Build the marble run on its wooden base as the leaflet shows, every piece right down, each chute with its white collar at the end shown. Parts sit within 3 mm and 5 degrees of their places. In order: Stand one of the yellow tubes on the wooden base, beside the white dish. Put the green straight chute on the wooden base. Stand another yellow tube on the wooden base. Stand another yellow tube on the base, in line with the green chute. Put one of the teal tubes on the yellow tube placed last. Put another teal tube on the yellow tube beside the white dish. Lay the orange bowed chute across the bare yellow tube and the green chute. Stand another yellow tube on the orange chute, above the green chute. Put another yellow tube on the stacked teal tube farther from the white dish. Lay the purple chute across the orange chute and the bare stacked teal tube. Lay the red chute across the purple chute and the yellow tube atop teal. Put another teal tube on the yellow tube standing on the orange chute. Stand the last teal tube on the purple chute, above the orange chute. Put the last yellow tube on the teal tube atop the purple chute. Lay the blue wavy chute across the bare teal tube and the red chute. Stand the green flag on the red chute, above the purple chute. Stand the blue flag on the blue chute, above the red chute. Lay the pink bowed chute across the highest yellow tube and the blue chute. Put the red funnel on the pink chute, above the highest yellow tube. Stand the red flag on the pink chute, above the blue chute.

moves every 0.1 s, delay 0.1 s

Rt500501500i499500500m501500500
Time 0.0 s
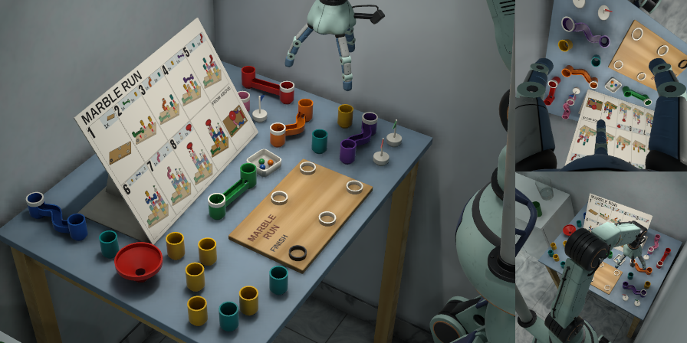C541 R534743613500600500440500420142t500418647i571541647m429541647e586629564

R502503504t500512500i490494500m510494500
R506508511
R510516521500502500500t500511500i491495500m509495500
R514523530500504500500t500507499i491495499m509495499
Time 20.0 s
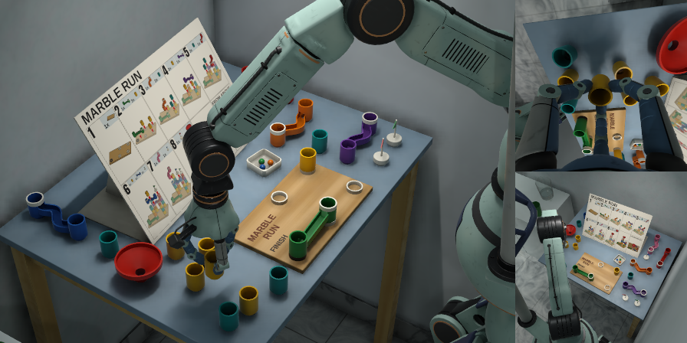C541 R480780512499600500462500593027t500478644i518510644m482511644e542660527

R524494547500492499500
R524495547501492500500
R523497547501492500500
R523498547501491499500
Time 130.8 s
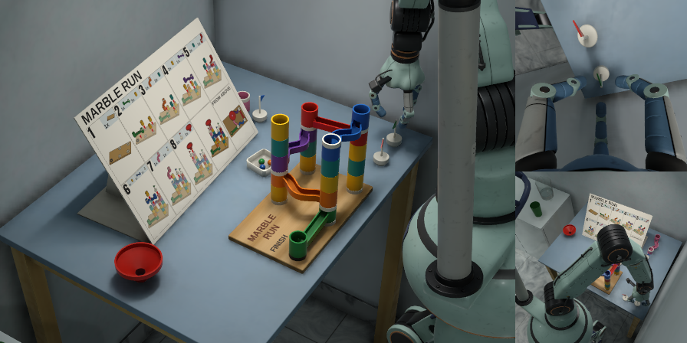C541 R575783623500600500477500597049t500467647i528516647m472516646e574641586

R500518501
R500521500
R500522500
R500521500
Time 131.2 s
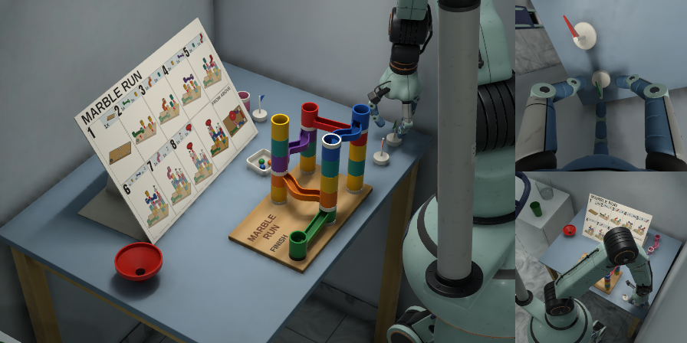C541 R575791623500600500477500597049t500467647i528516647m472516646e573646591

R500518500
R500514500t500506500i495497500m505497500
R500509500t500504499i497498499m503498499
R500505500t500513496i484491494m516491494
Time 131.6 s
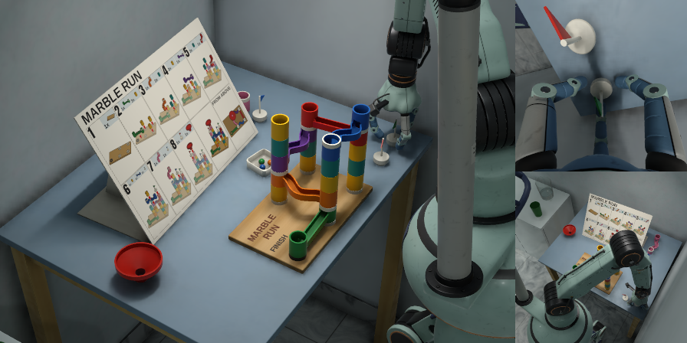C541 R575799623500600500477500597045t500470647i526515647m473515646e572652597

Rt500504500i496498500m504498500
hold
R500500500t500504499i494497498m506497498
Rt500516492i479488488m521488488
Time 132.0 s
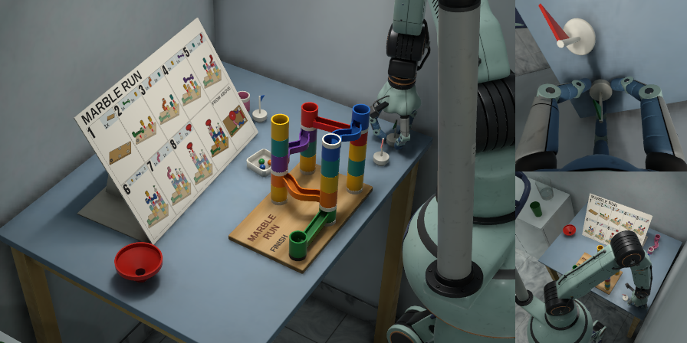C541 R575799623500600500477500597033t500475646i521512646m479512646e572653598

Rt500527485i467481476m533481476
Rt500526485i468481476
R500498500t500525486
R500491500500499500500i469482477
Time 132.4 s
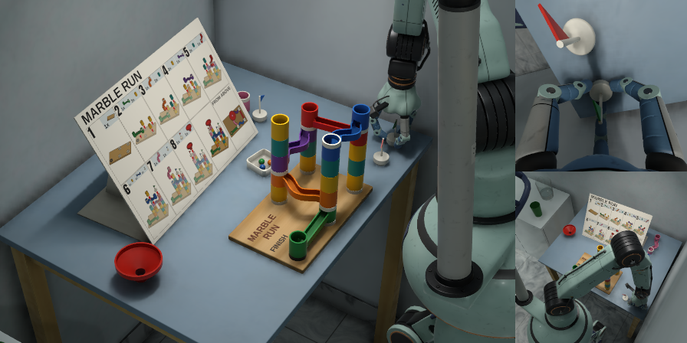C541 R575799623500600500477500597028t500478644i519511644m481511644e572653598

R499481499500497500500
R496468498500488500500
R493459496500477500500
R489460493500467499500
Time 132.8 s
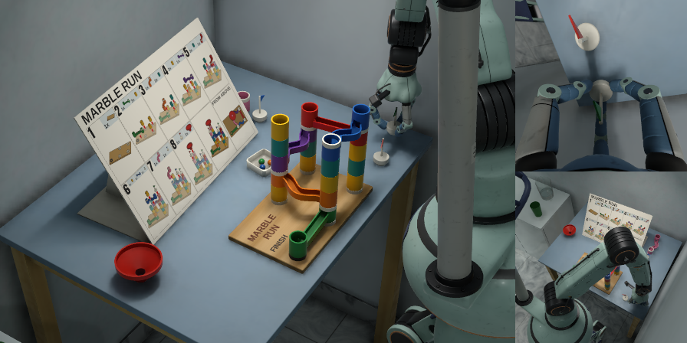C541 R573788623500600500464500593028t500478644i519511644m481511644e573647592

R486465493500460499500
R484471492499457500500
R483474491499456500500
R482478491500456500500
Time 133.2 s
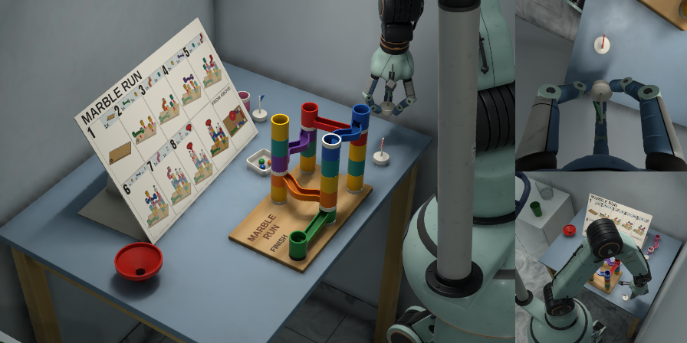C541 R566772619500600500413500549028t500478644i519511644m481511644e572634575

R482481491500457500500
R481483491499457500500
R481483491499456500500
R481485491500457500500
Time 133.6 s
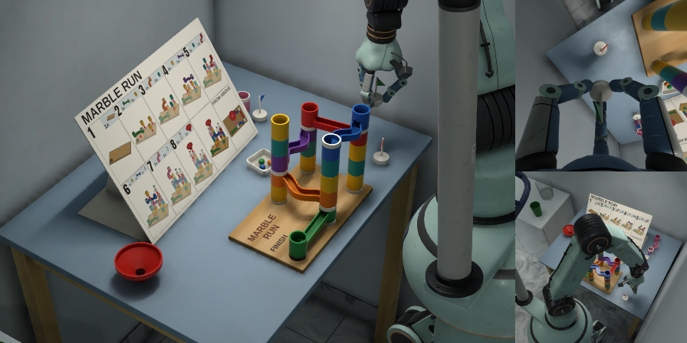C541 R559765615500600500400500492028t500478644i519511644m481511644e571631569

R480486490500456500500
R479487489500456500500
R477487489500457500500
R476487488500457500500
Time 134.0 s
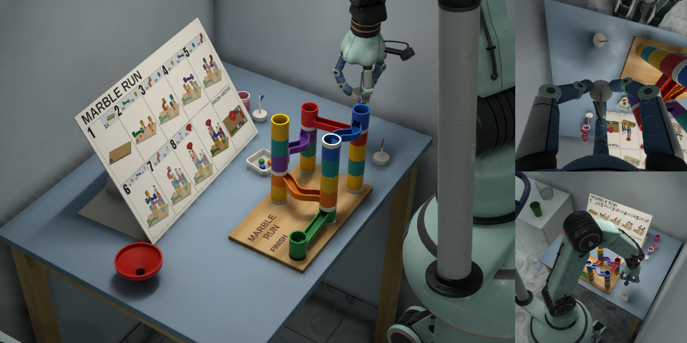C541 R550759610500600500427501432028t500478644i519511644m481511644e570628561

R474486487499456500500
R471485485499457501500
R467484483499458501500
R465483482500467500500
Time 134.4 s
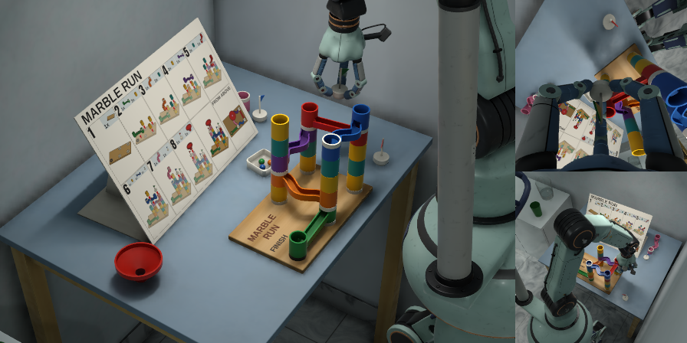C541 R536752603500600500493500400028t500478644i519511644m481511644e569625554

R466485482500478500500
R474492486499489501500
R483498492499496501500
R492500497
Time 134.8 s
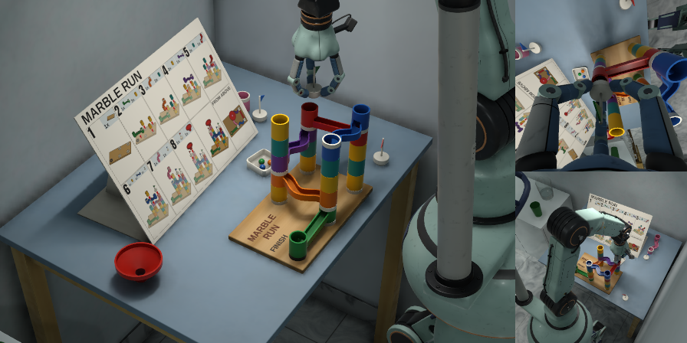C541 R525747597500600500514500401028t500478644i519511644m481511644e568625551

hold
R500500500
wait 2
Ri469481477m531483478
R500501500
R501508500502500499500
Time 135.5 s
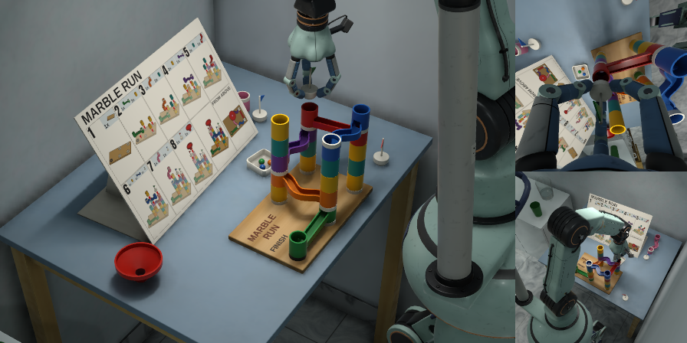C541 R524748597500600500514500401028t500478644i519511644m481511644e567625551

R501514500503500498500
R501515500
R501513500
R501510500
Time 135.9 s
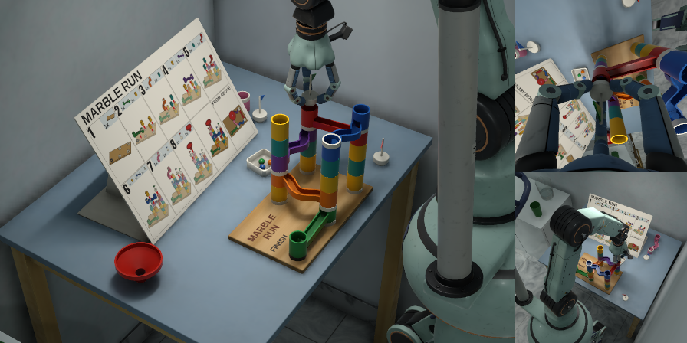C541 R524752597502600502514502401028t500478644i519511644m481511644e565626553

R500507500
R500505500
R500505500
R500504500
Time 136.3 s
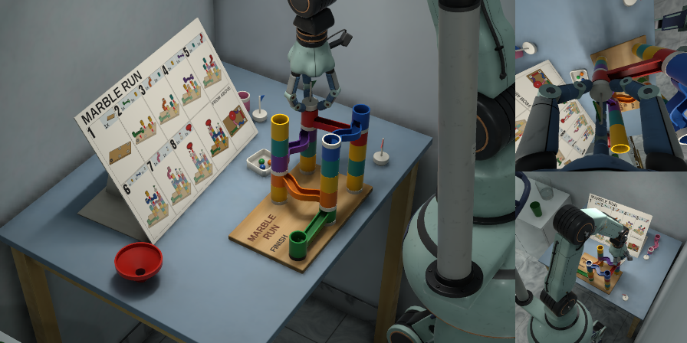C541 R525756597502600502514502401028t500478644i519511644m481511644e563627555

R500504500
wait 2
R500502500t500519491i475485485m524487486
R500501500t500507497i491494496m509495496
Rt500499500i501500500m499500500
Rt500497500i502501500m498501500
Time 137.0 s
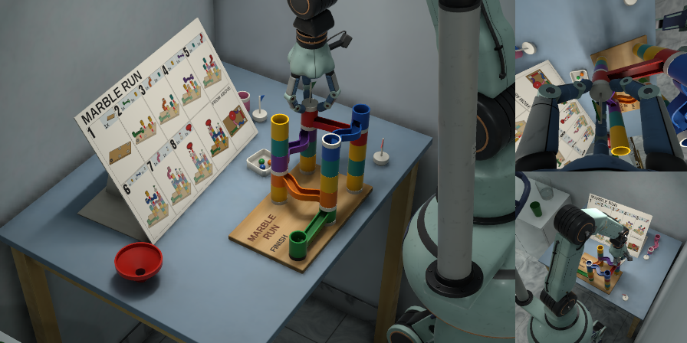C541 R524757597502600502514502401029t500477645i520511645m481511644e563628555

Rt500496500i503502500m497502500
R500500500
R500492500
R500482500500501500500t500498501i503502501m497502501
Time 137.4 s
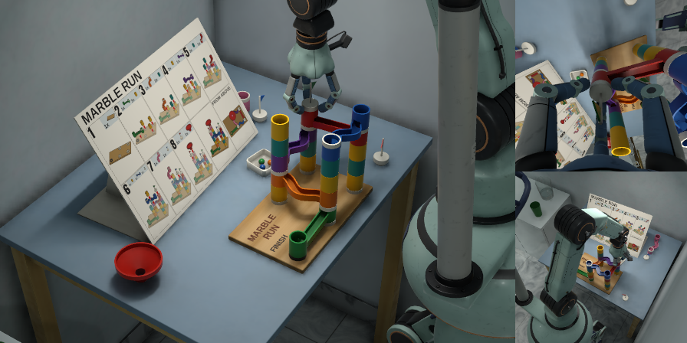C541 R524756597502600502514502401037t500473645i523513645m478513644e563627554

R500469501500502500500t500497501i504502501m496502501
R499461503500503500500t500496502i504503502m495502502
R496460508499504500500t500497501i503502501m496502502
R492463515498506500500i501501501m498501501
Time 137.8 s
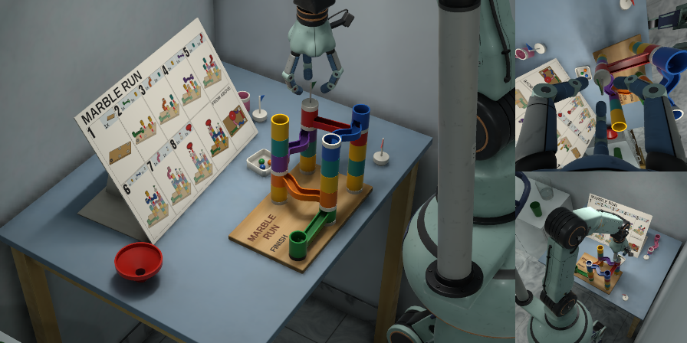C541 R524740599501600502510502400045t500469646i527515646m473515646e570623548

R488480523498507500500t500504499i495497499m505498499
R485498530498508500500t500500501i500499500m501500500
R482512536498510501500t500505499i493496498m507496498
R480520539498512501500t500499501i501501501m499501501
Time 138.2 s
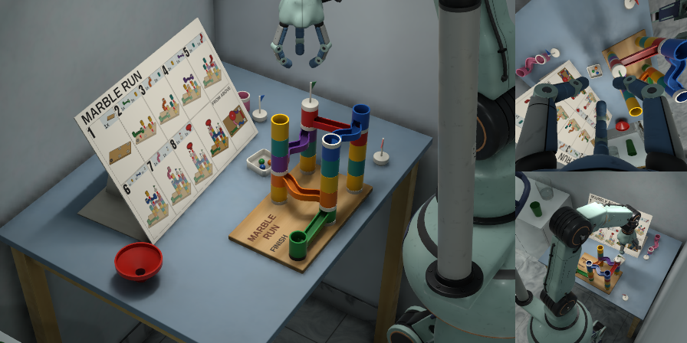C541 R518736609501600499499499400042t500470646i525514646m475515646e567625552

R480524540498513501500
R480525541498513502500i503502501
R480527540498513503500t500499500
R481530539498514503500m499500500
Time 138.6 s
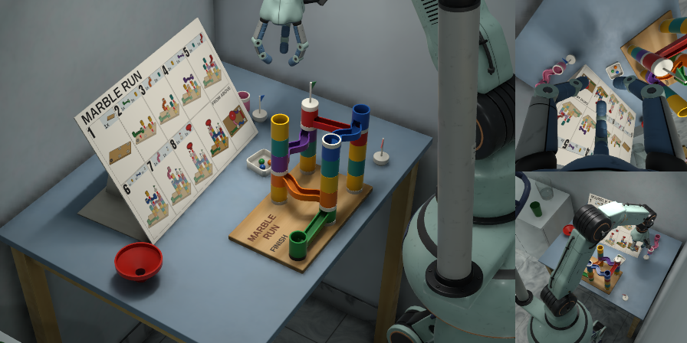C541 R508748628499600494477494403043t500470647i525515647m475515647e554639572

R482534536499513502500
R484537531499511502500
R487542526499510502500
R490544522500508502500
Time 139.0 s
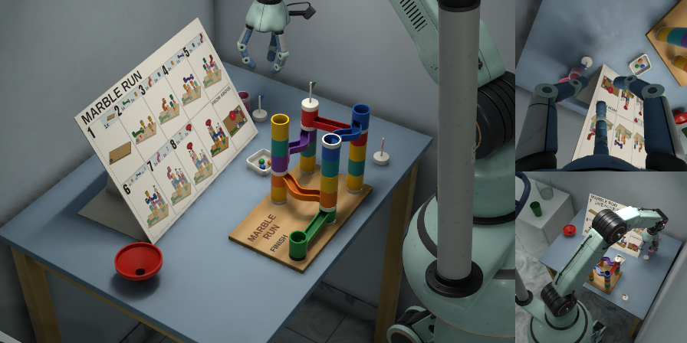C541 R501761641496600492462491408044t500470647i526515647m474515647e548651583

R492544515500506502500
R495539509
R498529504501502501500
R499519501
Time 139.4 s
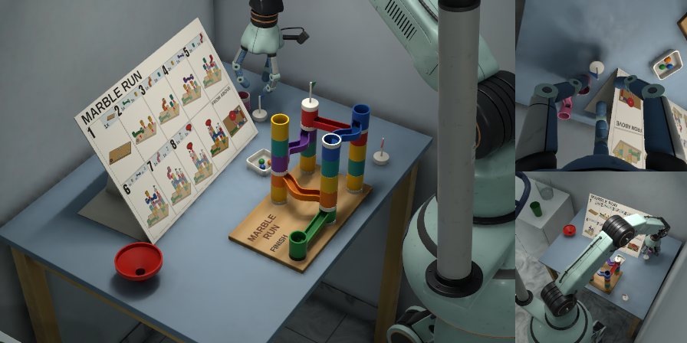C541 R498780647493599491455489411044t500470647i526515647m474515647e543667593

R500509500
R500503500
hold
R500500500
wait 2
R500506500
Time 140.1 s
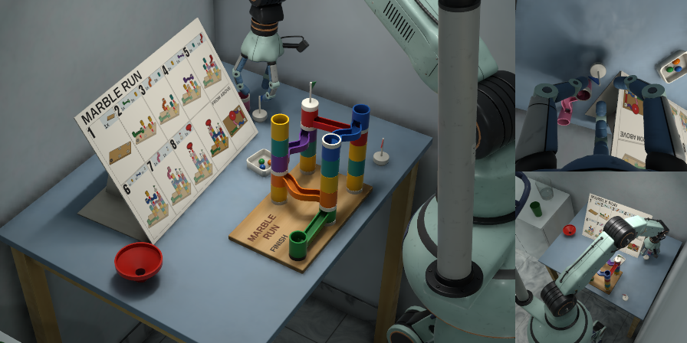C541 R498783647493599492455490411044t500470647i526515647m474515647e542668593

R500513501
R500519501
R501522500
R501522500
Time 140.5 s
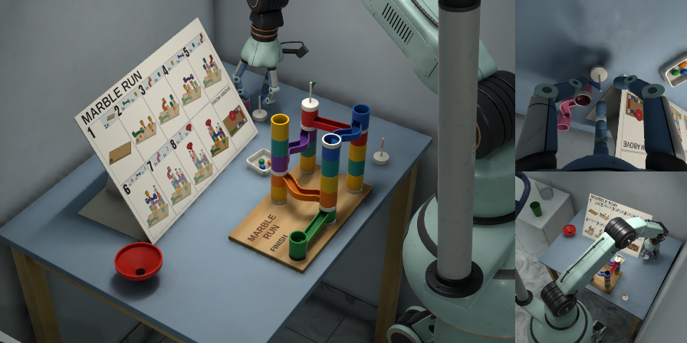C541 R498788647493599492455490411044t500470647i526515647m474515647e541672595

R500521500
R500518500
R500515500t500505500i496497500m504498500
R500510500
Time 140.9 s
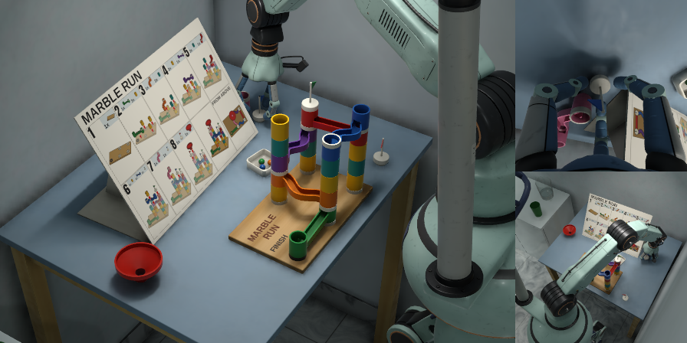C541 R499797647493599492455490411044t500470647i526515647m474515647e540678597

R500506500t500505500m504498500
Rt500505500i496498500m504497500
Rt500501500i499500500m501499500
Rt500509496i489494495m511493495
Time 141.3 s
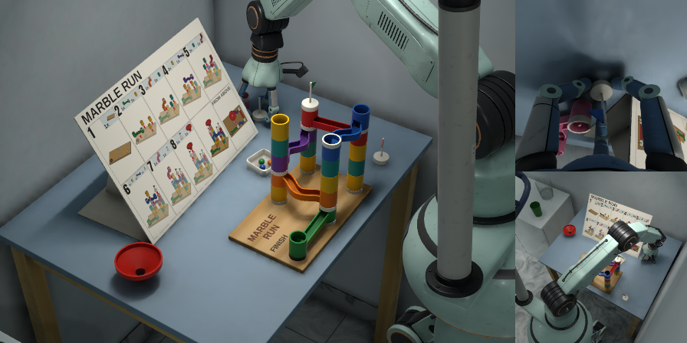C541 R499800647493599492455490411033t500476647i522512647m478512647e539679598

Rt500518491i477486487m523487487
Rt500524488i471483481m529483481
Rm528484482
R500498500
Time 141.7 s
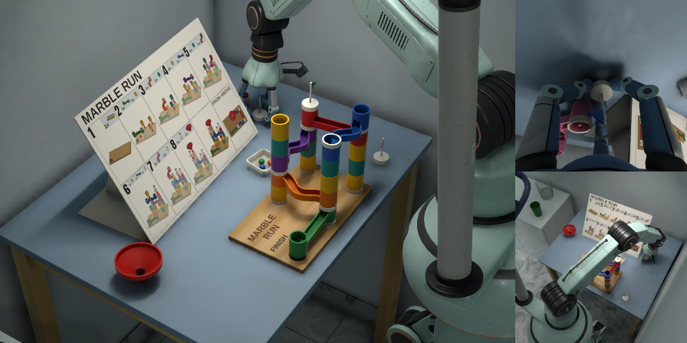C541 R499800647493599492455490411029t500478646i520511646m481511645e539679598

R500490500m527485483
R501480499t500521489
R506468497i473484483m526485484
R512459494
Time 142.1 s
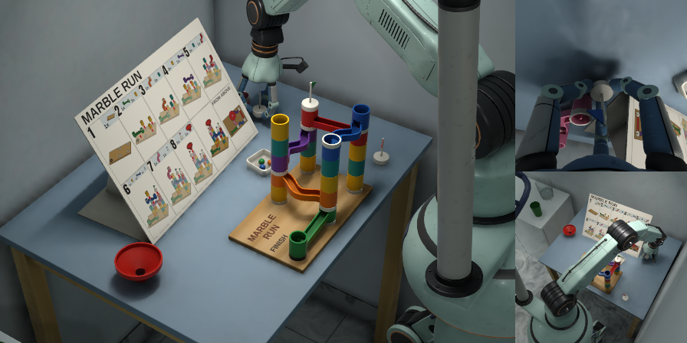C541 R499795647493599492455490411028t500478646i520511646m481511645e540676597

R520455489
R527457485
R532459481
R534464479
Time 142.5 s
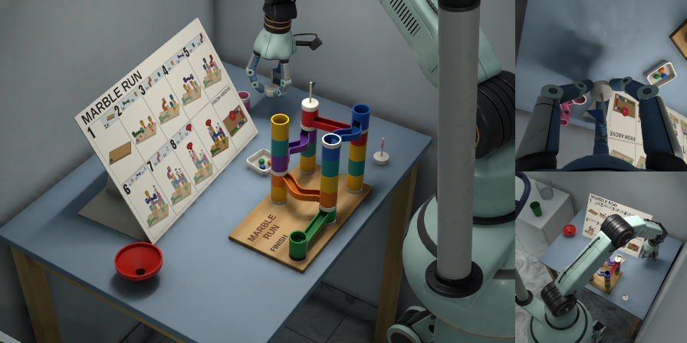C541 R507777642492599493455490411028t500478645i520511646m481511645e547659590

R536467476
R537470473499501499500
R536472469
R534474466
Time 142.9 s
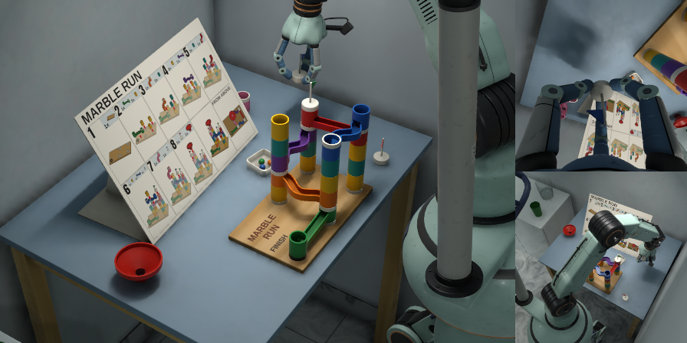C541 R525760631492599493454490412028t500478645i520511646m481511645e561638575

R531476463
R529477459
R525478456499501499500
R521478454
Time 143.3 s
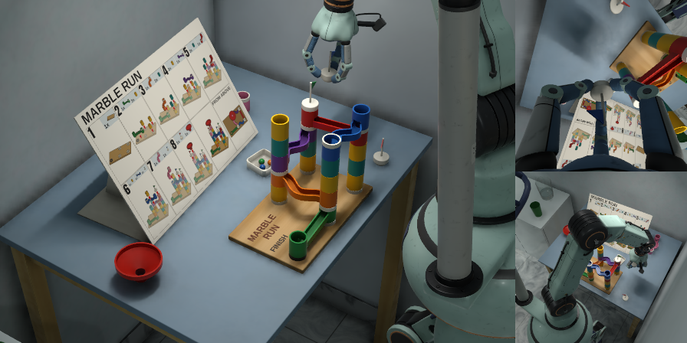C541 R538749614492599493454490412028t500478645i520511646m481511645e571626558

R518479452
R515480451
R512483453
R509486459
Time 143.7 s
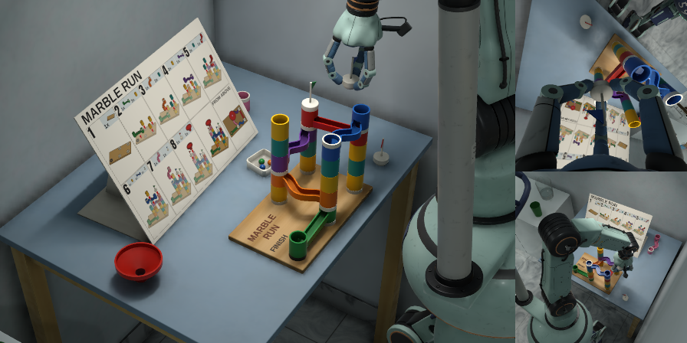C541 R545741596493599493453490412028t500478645i520511646m481511645e579620542

R506492469
R504497480499500500500
R502500491
R500500497
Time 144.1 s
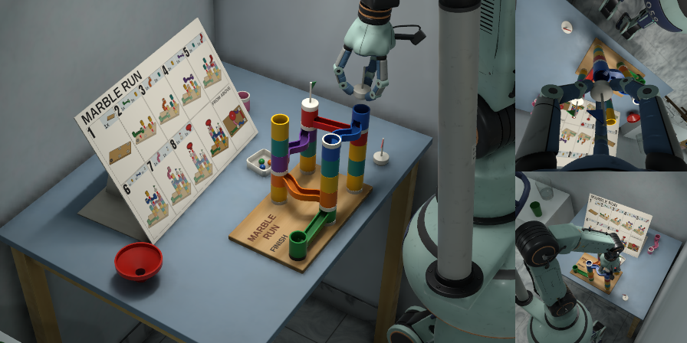C541 R549737582493599493453490412028t500478645i520511646m481511645e587619529

hold
hold
Rm526486484
hold
hold
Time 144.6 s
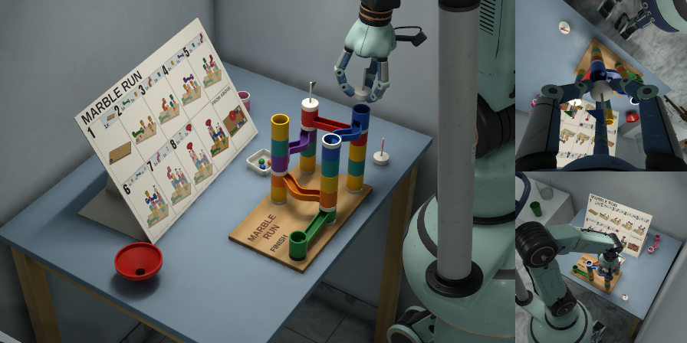C541 R549737581493599492453490412028t500478645i520511646m481511645e587618529

R500507501501502498500
R500514502502504496500
R500516501501503496500
R500513500
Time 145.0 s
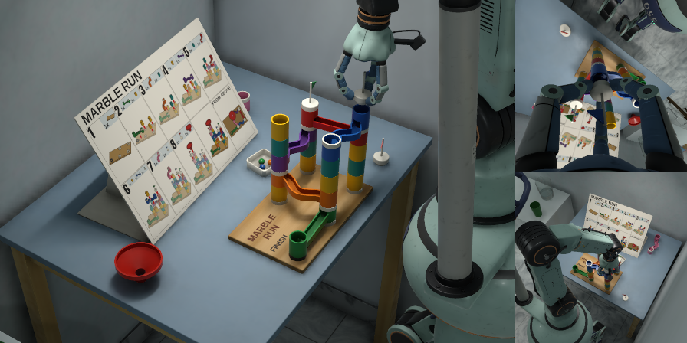C541 R549741582496600494450493413028t500478645i520511646m481511645e585619531

R500510500
R500507500
R500506500
R500505500
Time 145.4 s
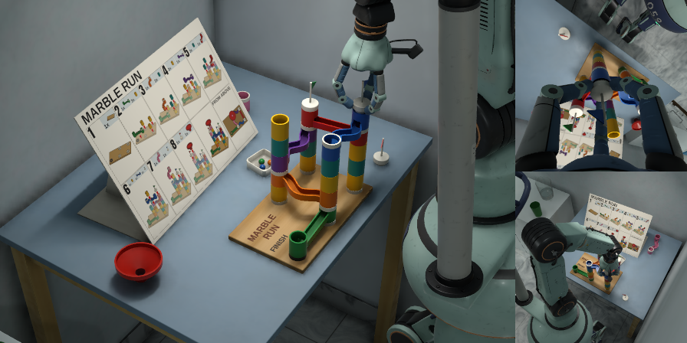C541 R549745582497600494450493414028t500478645i520511646m481511645e583619535

R500504500
R500503500
Ri472484482m526486484
hold
Rt500521489i471484481m527485483
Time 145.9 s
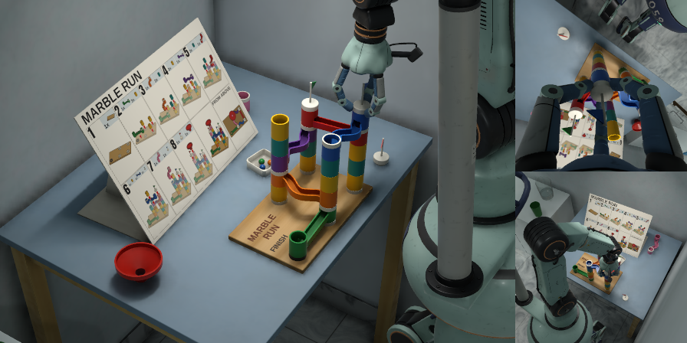C541 R549747582497600494449493414028t500478645i520511646m481512645e582619536

hold
Rt500516493i477487487m521488489
R500501500t500506498i492495497m508496497
Rt500499500i501500500m499500500
R500501500t500497500i503502500m498502500
Rt500495500i504502500m496502500
Rt500492500i506504500m493504500
R500499500t500492501m493504501
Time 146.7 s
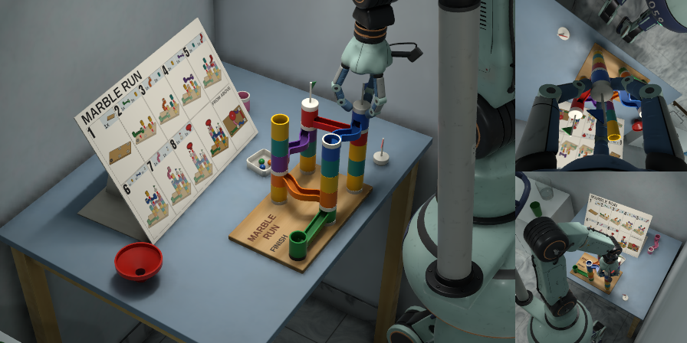C541 R549747582497600494450493414036t500474646i524513646m478513645e582619536

R500490500t500495501m495502501
R500480500
R499467501
R498457504500500500500
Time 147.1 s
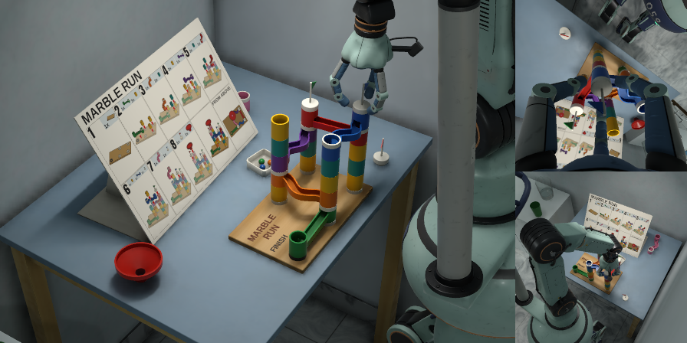C541 R549742582497600494450494414048t500468647i528516646m473516646e584619533

R494452510
R489453517
R482463528
R477475538
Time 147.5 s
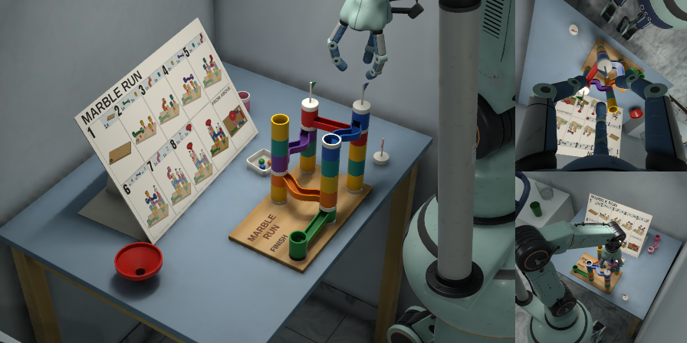C541 R545720587497600495450494414048t500468647i528516646m472516646e588618527

R474492543500499500500
R472506545
R472514544
R472518544
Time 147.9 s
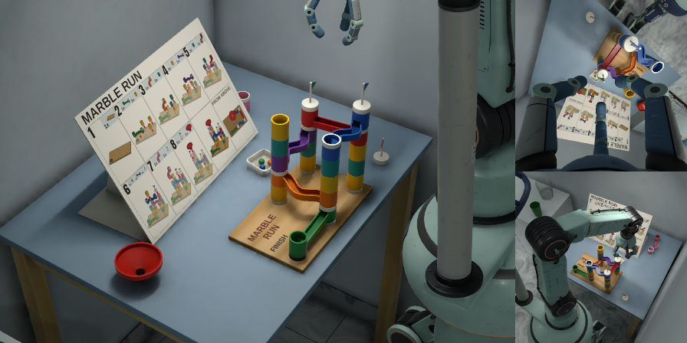C541 R535717603497600494450494413048t500468647i528516646m472516646e580620539

R473522543
R473526542
R474529540
R474531537502500501500
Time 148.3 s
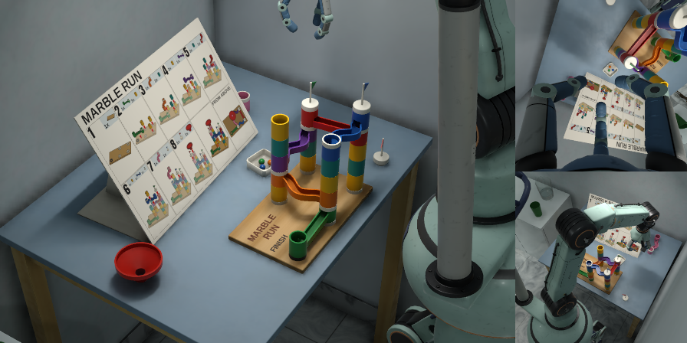C541 R523726622498600494450494413048t500468647i528516646m472516646e567627559

R475535535
R475538533
R475540531
R475541528
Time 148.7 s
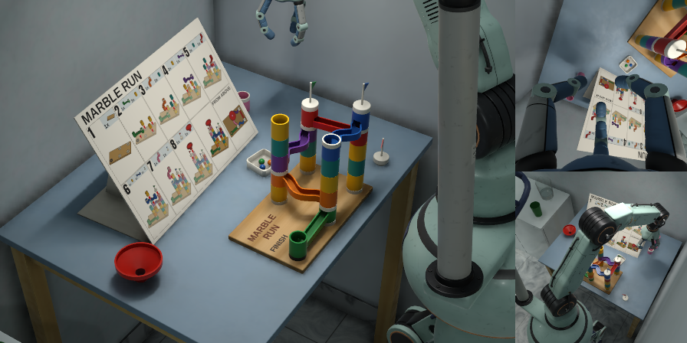C541 R512741637497600495450494413048t500468647i528516646m472516646e556640575

R475543525
R474544522
R473546519
R474545516
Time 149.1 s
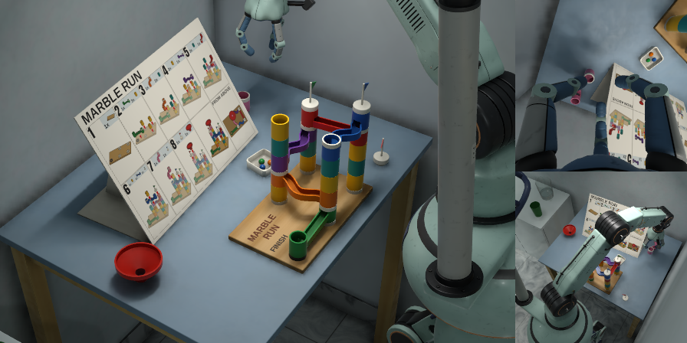C541 R500759648497600495451494413048t500468647i528516646m472516646e546657587

R476544512
R480541510501499501500
R486531507
R493520503
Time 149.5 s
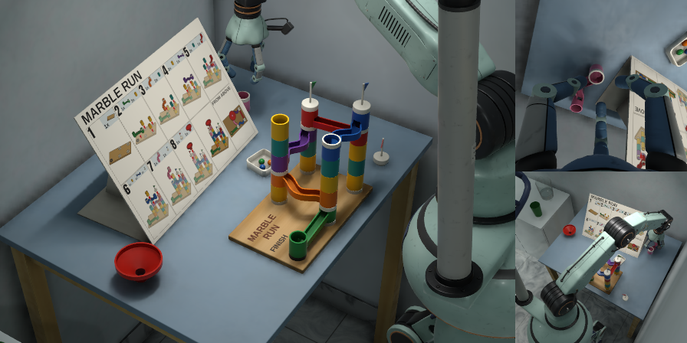C541 R489779654497600495451494413048t500468647i528516646m472516646e537678595

R497510501
R499504500
hold
hold
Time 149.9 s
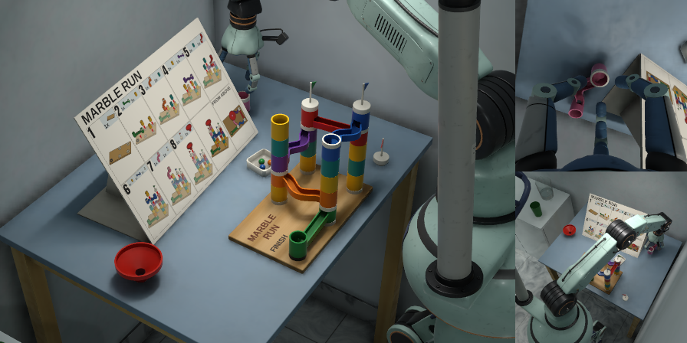C541 R488783655497600496451495413048t500468647i528516646m472516646e537680596

hold
R500505500
R500511501
R500515501500501500500
R500516501
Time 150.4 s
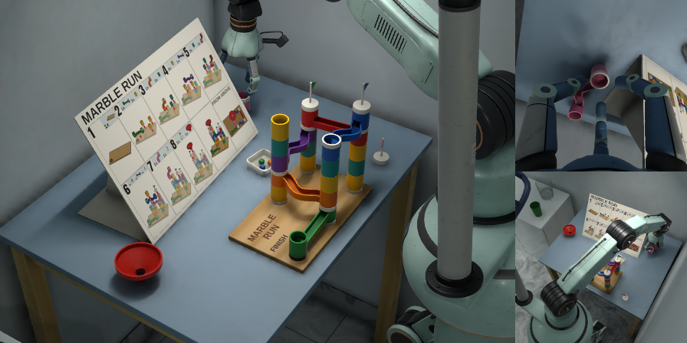C541 R488785655497600496451495413048t500468647i528516646m472516646e537681596

R500514500
R500513500t500507500i496498501m505497501
R500509500t500512500i490495501m510495501
R500505500t500508500m509495500
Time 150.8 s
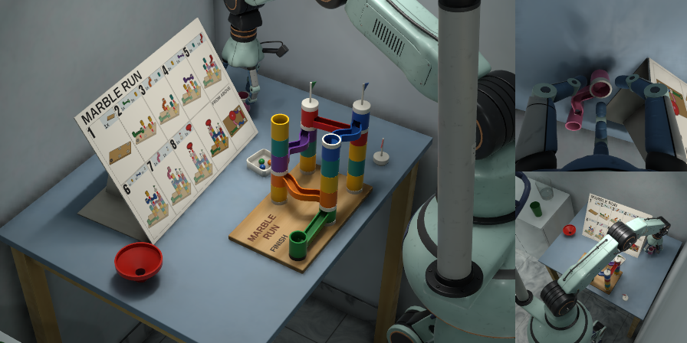C541 R488791655497600496450494413047t500469647i528516646m473516647e536685597

Rt500509497i489494496m511494496
Rt500517492i479488488m522487488
Rt500518491i478488487m522487487
Rt500518492i479488488m522488487
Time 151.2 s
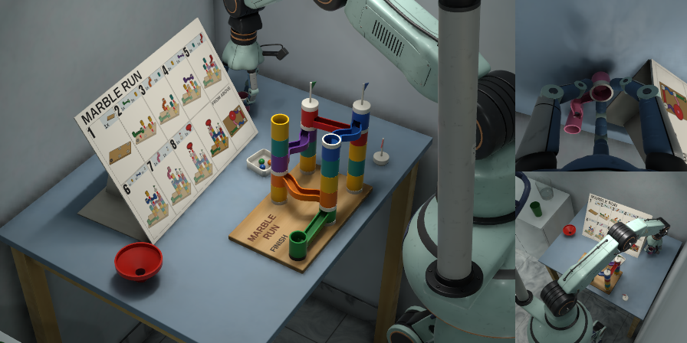C541 R488793655496600496450495413028t500478646i520511646m481511646e536686597

Rt500520491i477486487m524487486
Ri476486486m525486485
R500498500
R500490500m524486486
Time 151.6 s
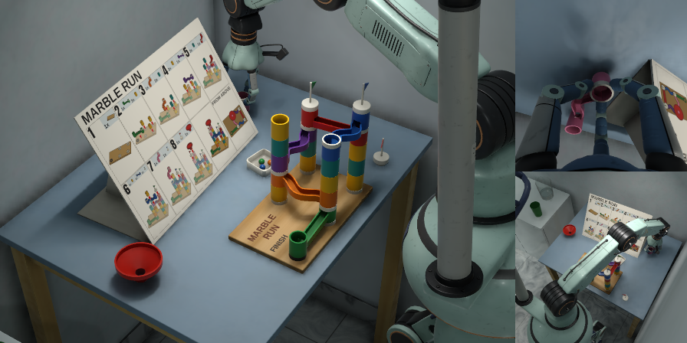C541 R488793655497600496450495413027t500479646i520511646m481511646e536686597

R500481500500501500500t500518491i477487487m523486486
R500468498500505500500i478487488m522487487
R501458496500511500500
R502452493500519500500
